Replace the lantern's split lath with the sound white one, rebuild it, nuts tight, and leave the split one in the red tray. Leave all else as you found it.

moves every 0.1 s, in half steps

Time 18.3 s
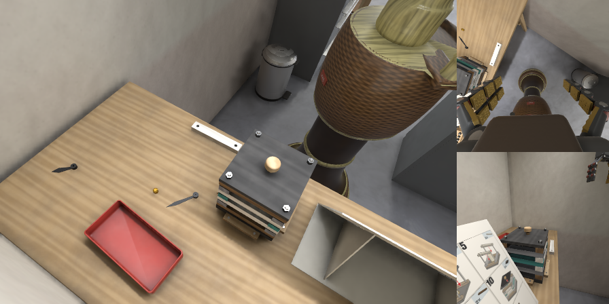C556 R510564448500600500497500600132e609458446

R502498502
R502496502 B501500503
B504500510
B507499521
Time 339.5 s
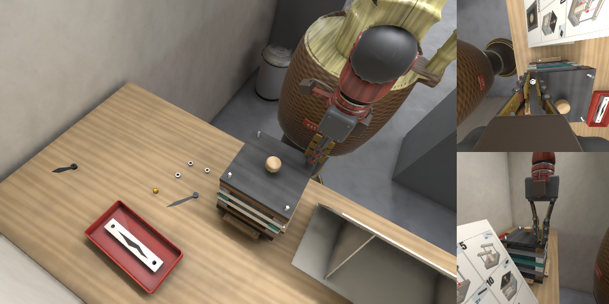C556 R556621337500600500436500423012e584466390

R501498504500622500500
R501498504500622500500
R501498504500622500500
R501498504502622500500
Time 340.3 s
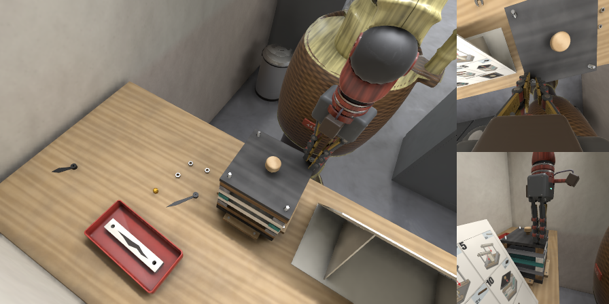C556 R556621337500600500435500576012e584466390

R501498504500622500500
R501498504500622500500
R501498504500622500500
R501498504500622500500
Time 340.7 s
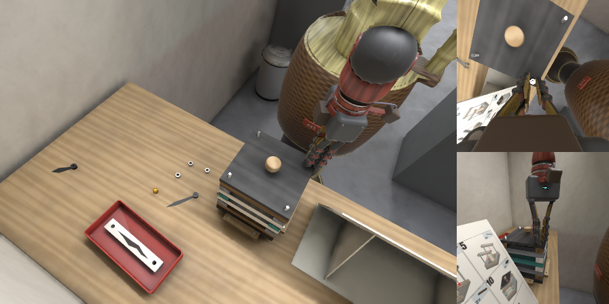C556 R556621337500600500517500599012e584466390

R501498504500622500500
R500498502500624500500
R500498502500624500500
R500498502500622500500
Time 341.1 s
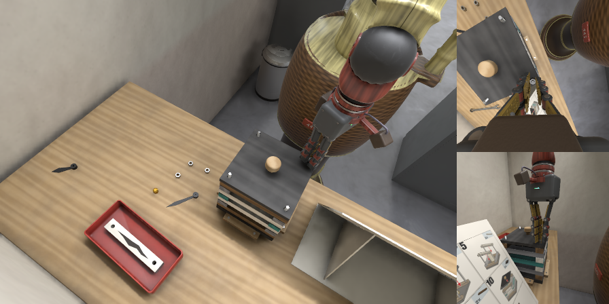C556 R556621337500600500587500550012e583466390

R500498502500622502500
R500498502500614502510
R500498502500574500507
hold
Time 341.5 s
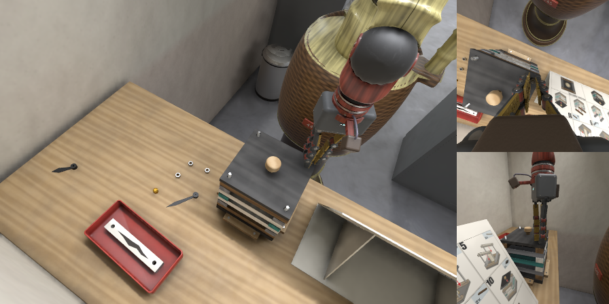C556 R556621337500600500599500487013e583466389

hold
hold
hold
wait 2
R501496504498452500500
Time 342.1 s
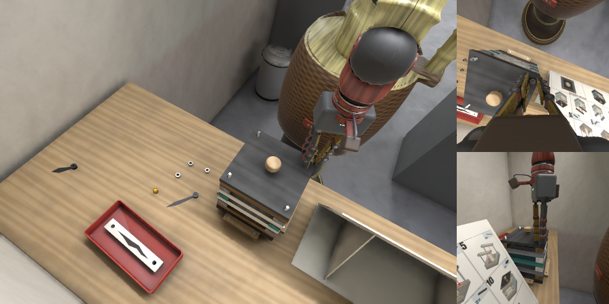C556 R557621337501600500599500488020e583466389

R501496504498402500500
R501498504500376500500
R498498502500374500500
R498498502500374500500
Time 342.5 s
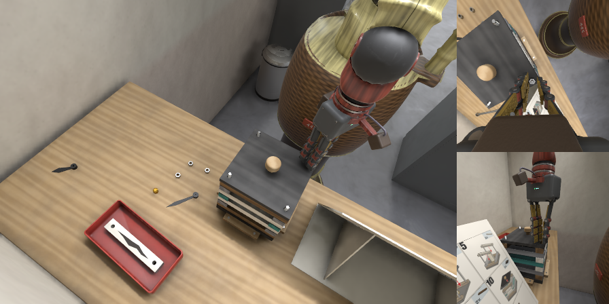C556 R557621337500600500579500561020e584466390

R498496502500374498500
R501496504500374498500
R498496502500374500500
R499498504500374500500
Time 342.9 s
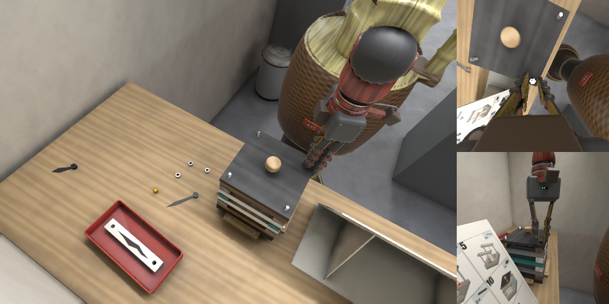C556 R556621337500600500502500600020e584466390

R500498502500374500500
R500498502500376498500
R500496502500376498500
R499496504500374500500
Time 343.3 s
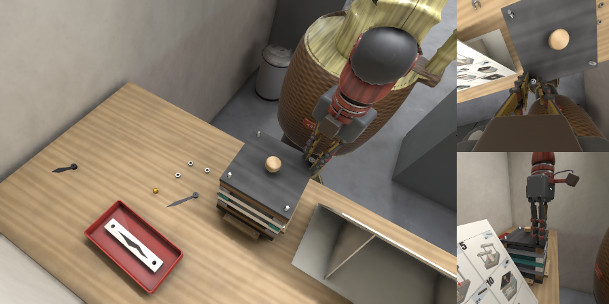C556 R557621337500600500423500564020e583466389

R499496504500374500500
R501498504500374500500
R500498502500374498500
R500498502500374498500
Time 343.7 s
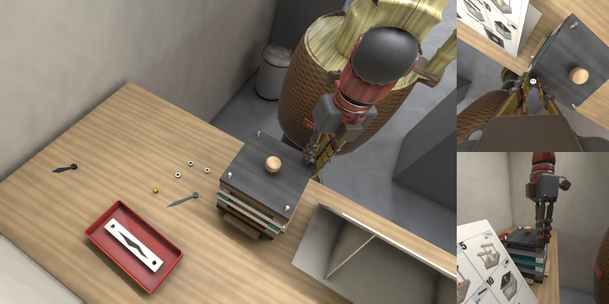C556 R557621337500600500402500479020e583466389

R498496502500376500500
R499496504498376500500
R501496504498374498500
R501498504500374498500
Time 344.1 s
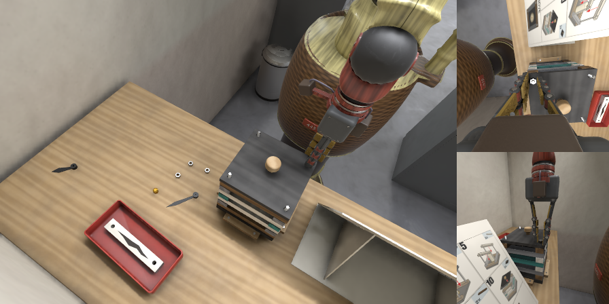C556 R557621337500600500455500411020e583466390

R498498502500378500489
R498498502500390500500
R500496502500410500500
R500496502500448500500
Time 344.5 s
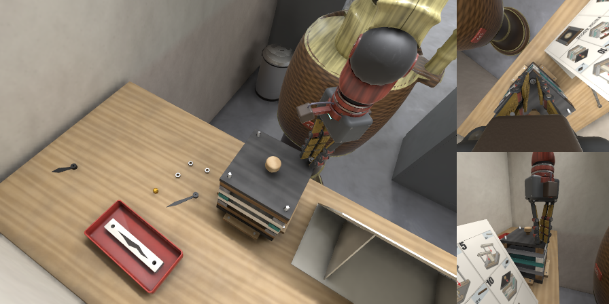C556 R557621337500600501531500405014e583466389

R501496504498480500500
hold
hold
R499496504500502500495
